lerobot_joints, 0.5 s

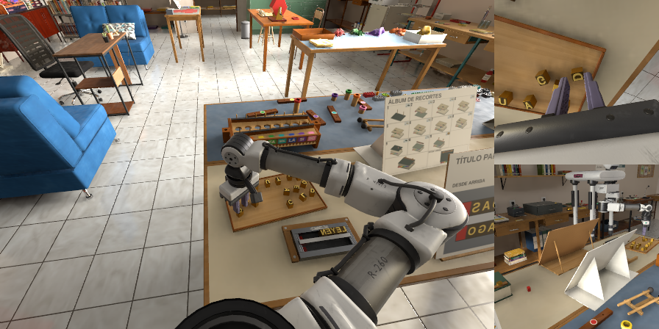R joints 69 93 -91 124 91 -87 19, 636 -45 62, 0 0 -100, -60 80 0, 24. Torso joints 604. Base. Head -8 43. Camera 252 -11 601, 72 -10 -69, -14 -99 0
{"j1.pos": 68.6, "j2.pos": 92.9, "j3.pos": -91.5, "j4.pos": 124.4, "j5.pos": 91.4, "j6.pos": -87.2, "j7.pos": 19.1, "grip.pos": 22, "t1.pos": 604.4, "forward.pos": 0.0, "left.pos": 0.0, "turn_left.pos": 0.0, "pan.pos": -8.1, "tilt.pos": 43.3}

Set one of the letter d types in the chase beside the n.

{"j1.pos": 69.1, "j2.pos": 91.8, "j3.pos": -92.6, "j4.pos": 124.9, "j5.pos": 89.5, "j6.pos": -86.1, "j7.pos": 20.1, "grip.pos": 22, "t1.pos": 604.3, "forward.pos": 0.0, "left.pos": 0.1, "turn_left.pos": 0.0, "pan.pos": -8.0, "tilt.pos": 43.3}
